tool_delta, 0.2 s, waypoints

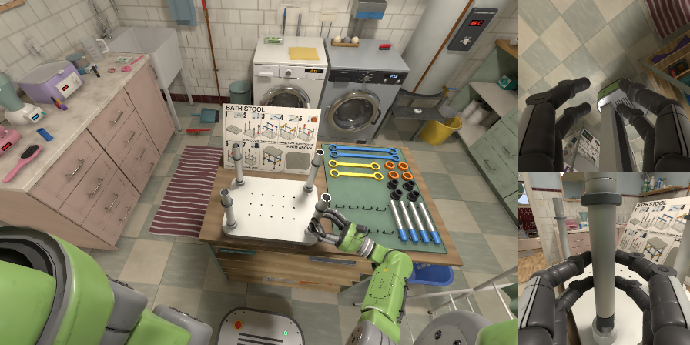R 195 658 317, -82 -2 57, 57 0 82, 21, tips 18 -18 146, 18 19 146, -18 19 145, -18 -18 146. L -565 649 134, 0 100 0, 68 0 73, 34, tips 18 25 147, 18 -25 147, -18 -25 147, -18 25 147. Base. Head 8 52. Camera 805, 0 79 61, 100 0 0

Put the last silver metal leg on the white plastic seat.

R491499498500500500485t500521490i500471486m500473488r500529486 L500500500499500500500t500501500i500500500m500500500r500500500 B500500500
